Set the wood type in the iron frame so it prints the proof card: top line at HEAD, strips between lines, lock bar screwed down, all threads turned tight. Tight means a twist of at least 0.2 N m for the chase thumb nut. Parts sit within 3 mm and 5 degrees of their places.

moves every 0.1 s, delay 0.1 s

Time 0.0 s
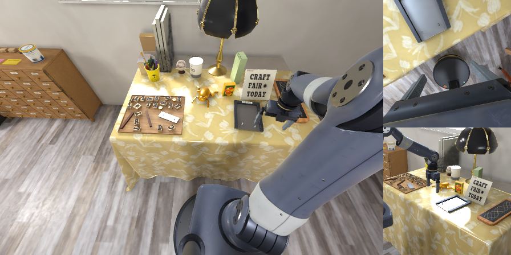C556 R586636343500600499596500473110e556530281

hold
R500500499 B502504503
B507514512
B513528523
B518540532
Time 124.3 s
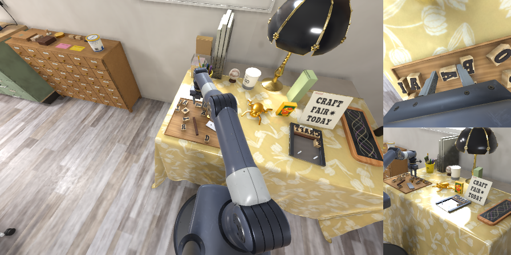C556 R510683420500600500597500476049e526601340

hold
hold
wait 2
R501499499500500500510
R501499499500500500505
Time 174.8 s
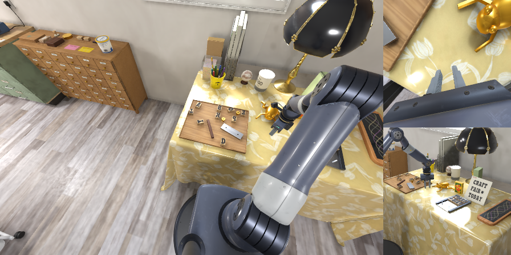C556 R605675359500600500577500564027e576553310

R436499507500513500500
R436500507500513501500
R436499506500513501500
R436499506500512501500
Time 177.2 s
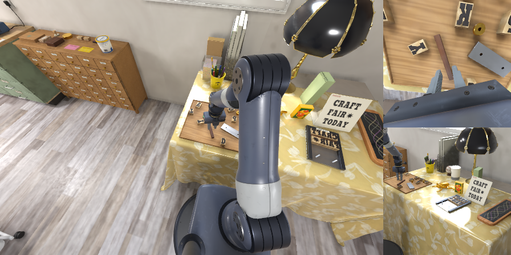C556 R528677367500600500599500515027e535551317

hold
hold
R500501499
R501504499
R501509499
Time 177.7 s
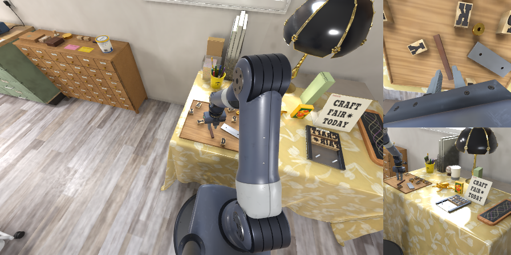C556 R528678367500600500599500515027e535552317

R501514499
R500517499
R500516499
R501510499
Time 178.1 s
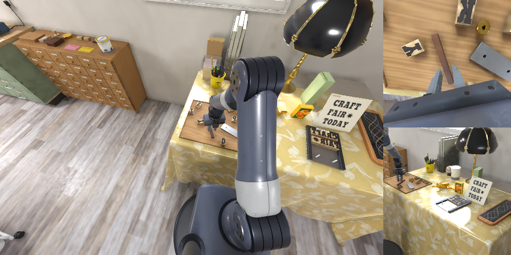C556 R528683367500600500599500515027e534555320

R501504499
hold
R500500499
R500500499500500500482
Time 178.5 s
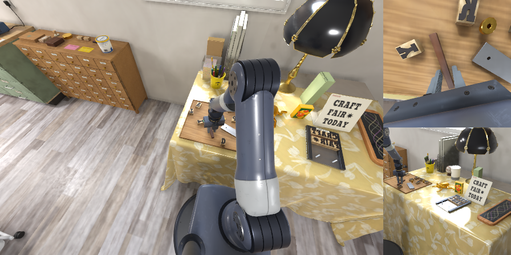C556 R528686367500600500599500515027e534557321

hold
hold
hold
hold
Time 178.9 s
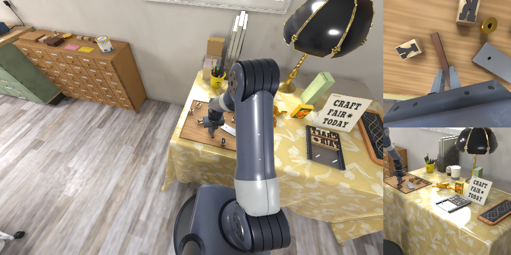C556 R528687367500600500599500515014e534557322

hold
R501493500
R501486499
R503476498
R506469498500502500500
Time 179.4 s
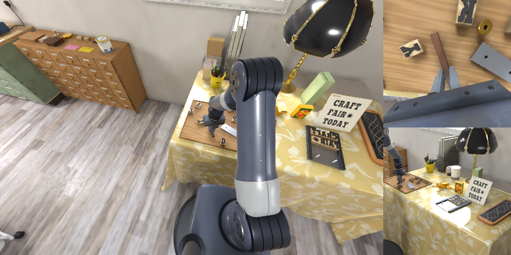C556 R529681367500600500599500515014e535553318

R518475496500507500500
R531487493500513500500
R546495490500519500500
R558498488500523500500
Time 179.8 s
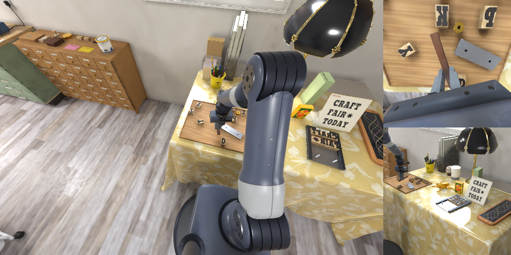C556 R538674365500600500600500500014e539549314

R564500487500525500500
R564500487500526500500
R565500486500526500500
R565499486500526499500
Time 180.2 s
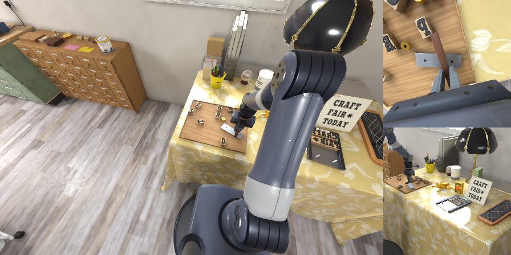C556 R569674359499600500591501458014e558547311

R566499486500526499500
R565500486500526500500
R566500486500527500500
R565500486500526499500
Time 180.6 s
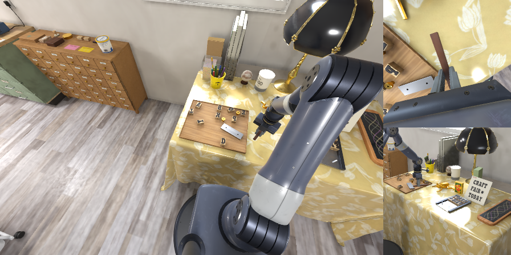C556 R598674353499600501566501425014e573549307

R564500486499526499500
R565499487499526500500
R566500486500526500500
R564500486500526499500
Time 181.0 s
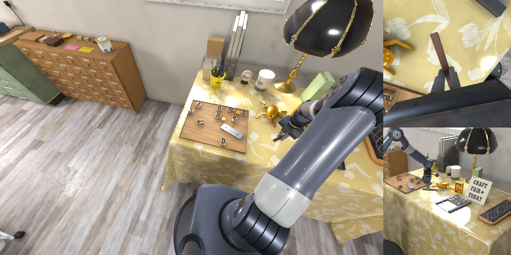C556 R626674348499600500532501405014e588555303

R565499486500527499500
R565499487500526499500
R560500487500524499500
R558500487500524499500
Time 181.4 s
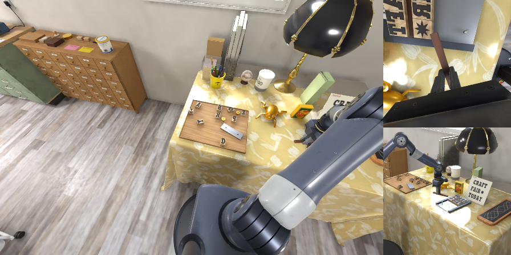C556 R654674342499600500493500400014e602565300

R551499489500521500500
R542499491500517500500
R530500493500513499500
R520501495501509499500
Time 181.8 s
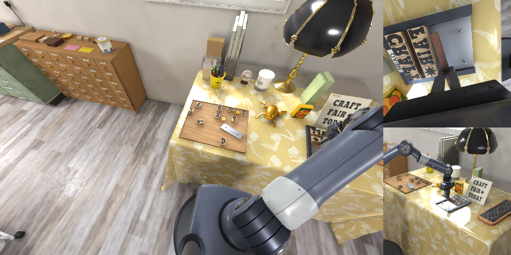C556 R673674338499600500466500406014e611576297

R510504498501504499500
R504507499
R501507499
R500505500500500500500
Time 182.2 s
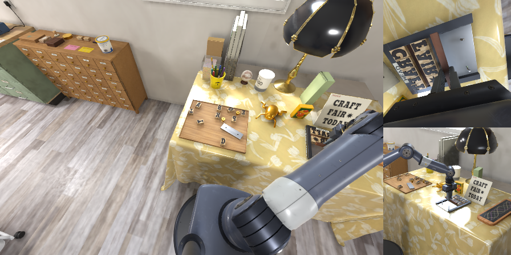C556 R676677338500600501462500407014e613579297

R499503500
hold
hold
hold
hold
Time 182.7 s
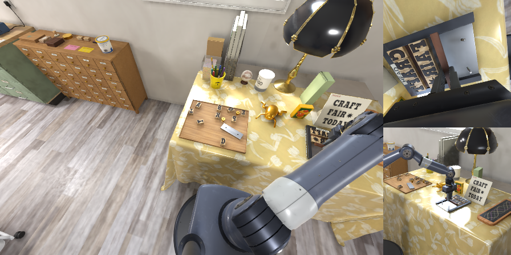C556 R676678338500600500462500407014e613580297

hold
R498498500
hold
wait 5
R498503500501500501500
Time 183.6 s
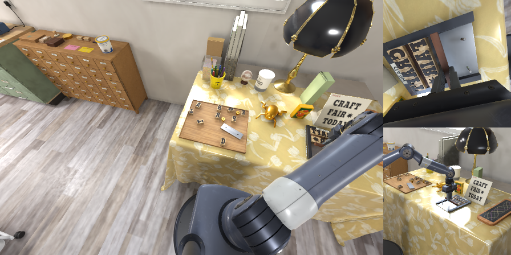C556 R676678338500600500462500407014e613580297

R496506500501500503500
R497508500501500504500
R498508499502500504500
R499506499
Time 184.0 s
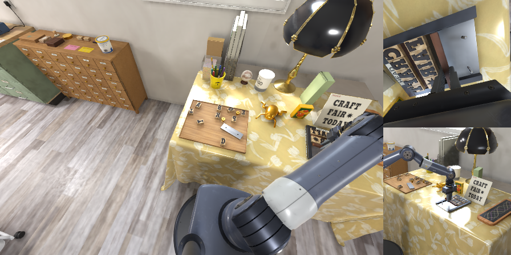C556 R675681338495600502462500407014e614582297

R501502499
R501501499
R501501498
R501502499499500499500
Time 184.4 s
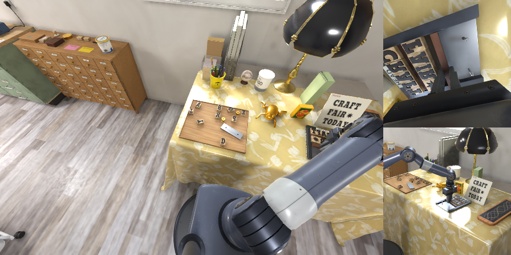C556 R676682338494600503462500407014e616584297

R500504500499500498500
R499506500499500496500
R499505499498500495500
R499503500499500496500
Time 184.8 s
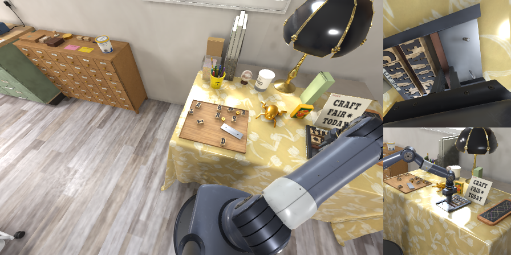C556 R676685338498600501462500407014e615584298

R499502500499500498500
R499501499
R499500499500500499500
hold
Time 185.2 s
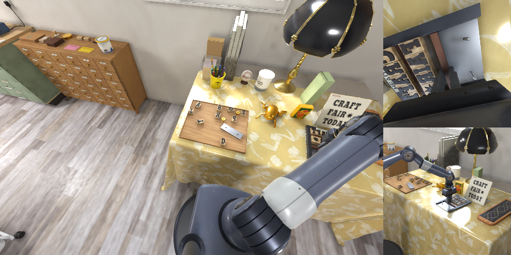C556 R676686338501600500462500407014e614584299

hold
R499500500500500500510
R499500500500500500506
hold
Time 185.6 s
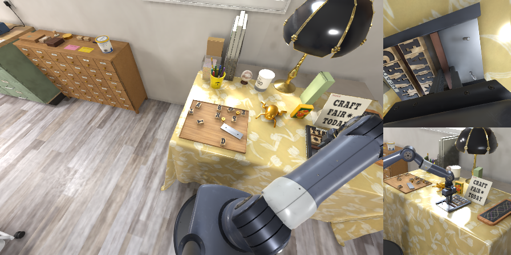C556 R676686338501600500462500407023e614583298

hold
hold
R499498499
R499497499
R500493499
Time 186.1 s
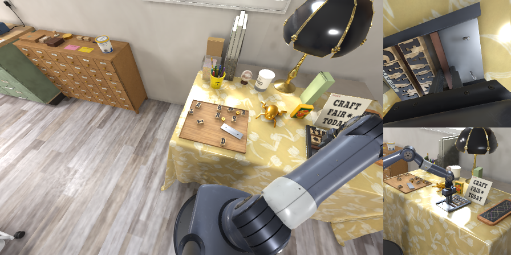C556 R675686338501600500462500407020e614583298

R499487500
R496478501
R490473503500500500534
R477480508500499500500
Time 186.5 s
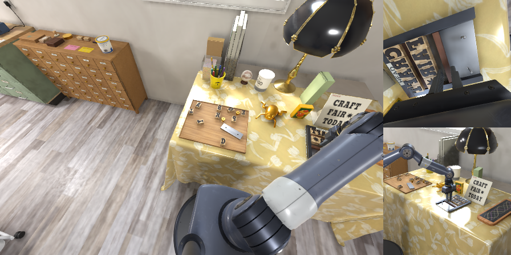C556 R674679338501600500462501407020e613580298

R462491513500498500500
R449497518500497500500
R441498522500497500500
R436499524500497501500
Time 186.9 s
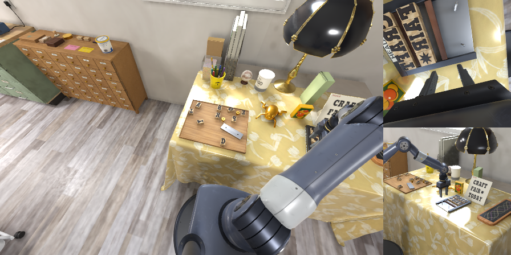C556 R657675345502600500465501406054e604569301

R435499524500497501500
R437499523500497501500
R437499523500497500500
R437499523500497500500
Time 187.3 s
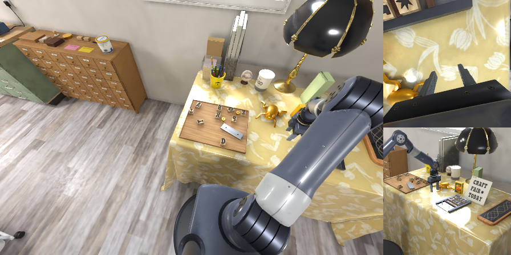C556 R625675357502600500470500404054e586558308

R437499523500497501500
R436499524500497501500
R435500524500497501500
R436499523501497501500
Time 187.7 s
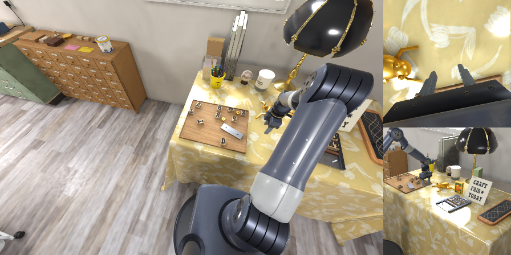C556 R600675366501600499474500403054e576556313

R438499523501496501500
R437499523500496501500
R435499523500497501500
R436499523501497501500
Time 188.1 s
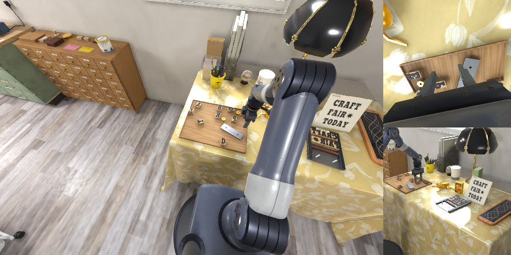C556 R569675378501600500480500402054e557556320

R438499522501497501500
R437499523500497501500
R437499523500497501500
R437499523500497500500
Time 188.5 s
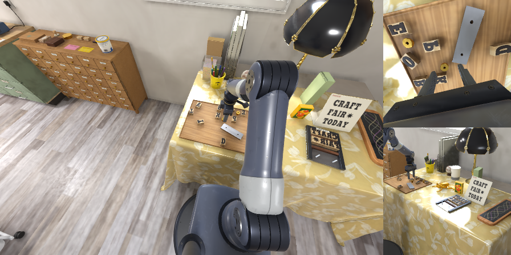C556 R541675388500600500485500401054e542560325

R437499523501497500500
R437499522501497501500
R441499521500497501500
R449499518500497501500
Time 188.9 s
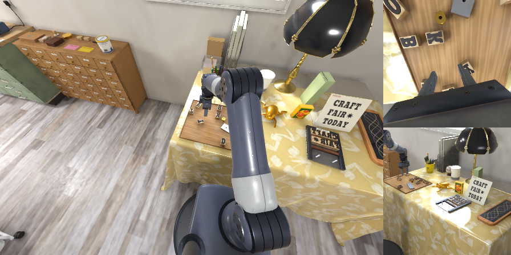C556 R514675398501600500489500401054e528569329

R457499515
R468499511501498501500
R479499507
R489502504
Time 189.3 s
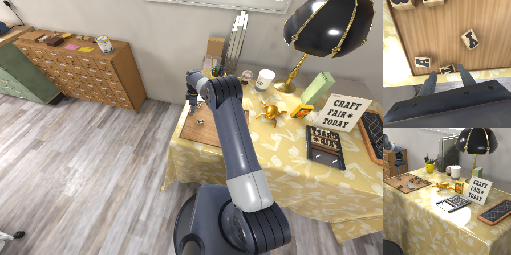C556 R499675404500600500492500400054e520577332

R496504502
R499504500
R500504499
hold
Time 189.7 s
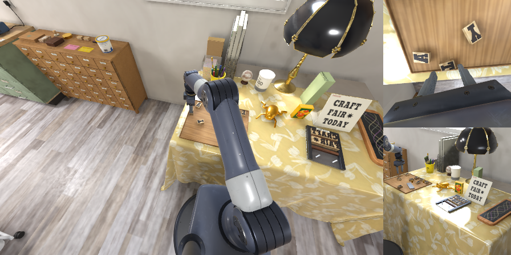C556 R498677405500600500492500400054e519579332

hold
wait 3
R502499499
hold
hold
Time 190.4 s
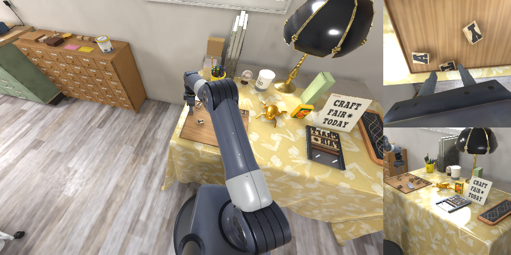C556 R498677405500600500492500400054e520579332

hold
R501502498
R501507498
R501511499
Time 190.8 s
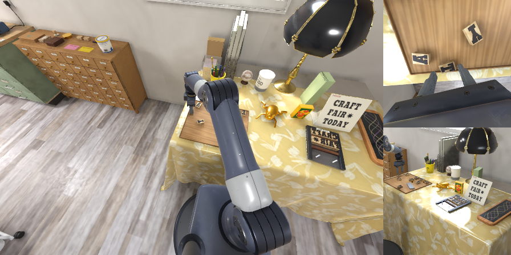C556 R498678404500600501492500400054e520579332

R501512499
R501509499
R501505499
hold
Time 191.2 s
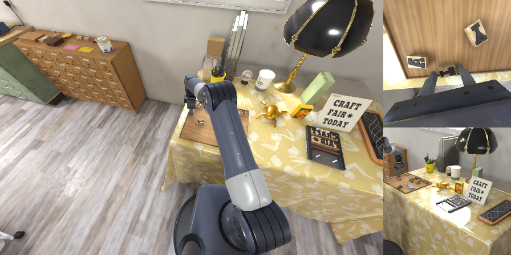C556 R498683404500600500492500400054e519582333

R501500499
R500499499500500500481
R500499499
hold
hold
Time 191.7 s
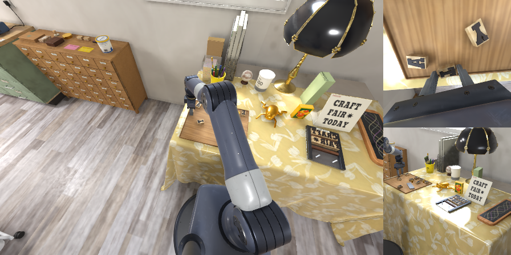C556 R498683404500600500492500400044e519583334

hold
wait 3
R501493499
R501486499
R503475498500499500500
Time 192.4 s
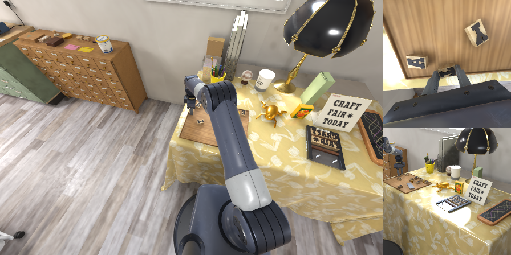C556 R498683404500600500492500400041e519582333

R506469496500497500500
R517475492500493500500
R530487487500487500500
R545494481500481500500
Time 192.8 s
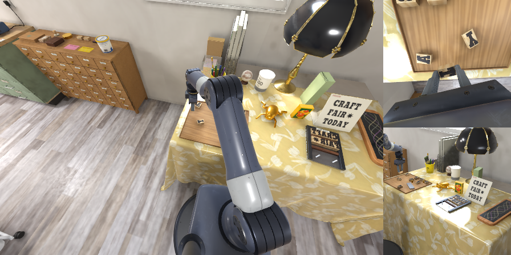C556 R504671402500600501500501400041e524571329

R554498476500476499500
R561499474500473499500
R561499474500473499500
R562499473500473500500
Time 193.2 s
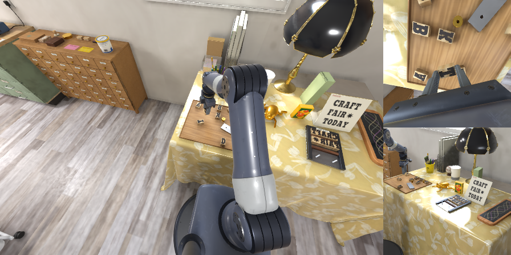C556 R527671392500600501536501407041e537560324

R563499472500472500500
R563499473500472499500
R561500474500473498500
R562500473499472499500
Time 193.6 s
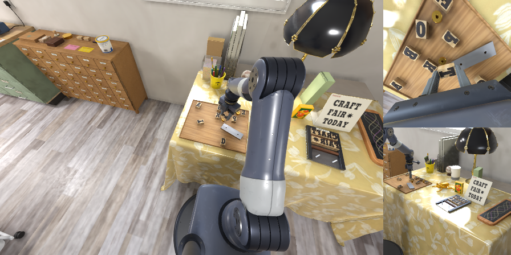C556 R551671382499600501567501426041e548555320

R560499473499472499500
R561499473500473499500
R562499473500472499500
R561500474500472499500
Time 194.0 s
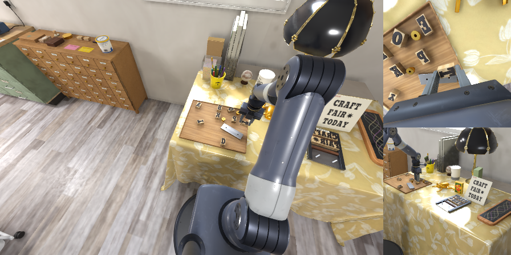C556 R578671370499600500592501460041e562551314

R562500473500472499500
R562500473500473499500
R562499473500472499500
R561499474500472499500
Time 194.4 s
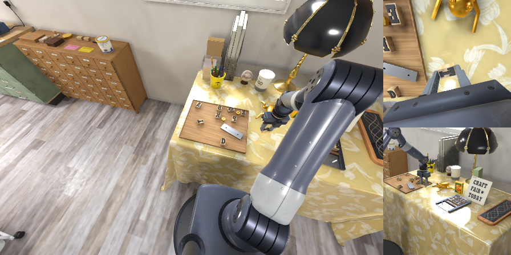C556 R608671358499600501600501506041e579552307

R561500474500472499500
R560500474500473499500
R560499474500473499500
R561499473500473499500
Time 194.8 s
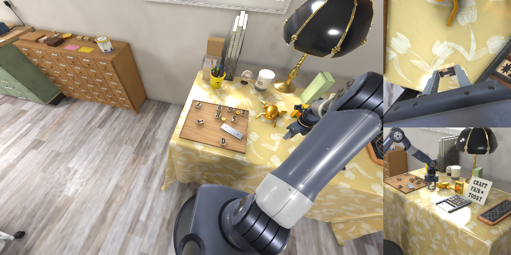C556 R635671347499600501588501547041e593557301

R560500473500473499500
R558500474500473499500
R555499476500474499500
R549499478500477499500
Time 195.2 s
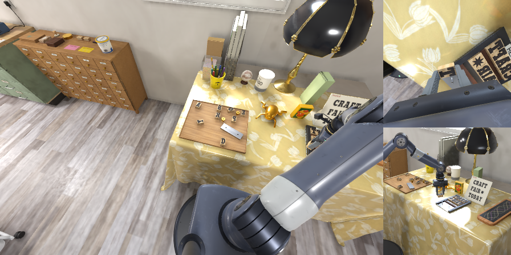C556 R661671335499600501562500578041e606566295

R540500482500481499500
R530500487500486499500
R519500491500492499500
R510504495500495499500
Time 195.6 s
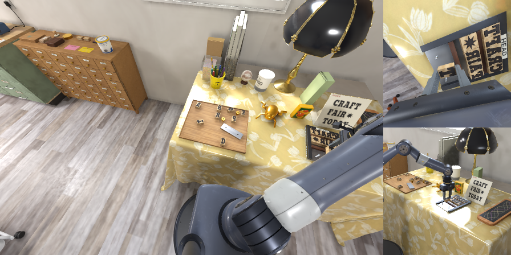C556 R677672329499600501541500591041e613573291

R504508498
R501509499
R500506499
hold
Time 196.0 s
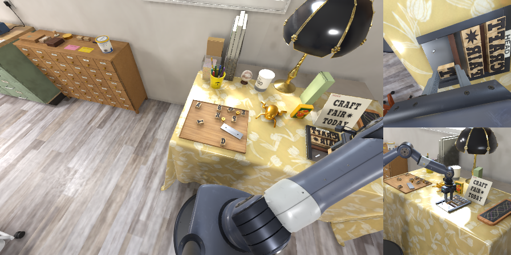C556 R680675328500600501538500593041e615576292

hold
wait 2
R498499500
hold
R498500500
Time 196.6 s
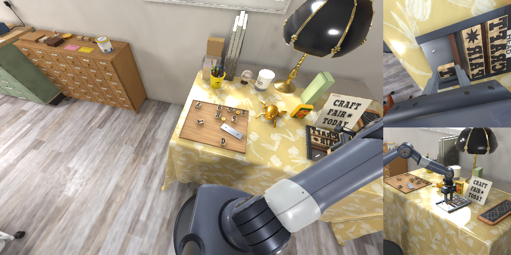C556 R679675328500600501538500593041e615576292

hold
R499499500
hold
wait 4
R499502500
